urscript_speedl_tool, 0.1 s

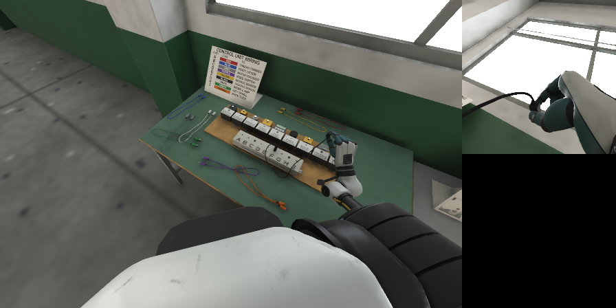R 419 513 419, -8 13 99, -9 -99 13, 2, tips 16 36 125, 16 60 125, 6 45 62, -10 43 56, -22 42 51. Base. Head -12 57. Camera 762, 0 84 54, 100 0 0

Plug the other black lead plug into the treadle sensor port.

speedl(in_tool([0.000, 0.000, 0.000, 0.00, 0.00, 0.00]), a=5)
rq_move(255)
set_thumb([0.000, 0.000, 0.000])
set_index([0.000, 0.000, 0.000])
set_middle([0.000, 0.000, 0.000])
set_ring([0.000, 0.000, 0.000])
set_little([0.000, 0.000, 0.000])
set_base([-0.090, -0.080, -0.01])
set_head([0.00, 0.00])
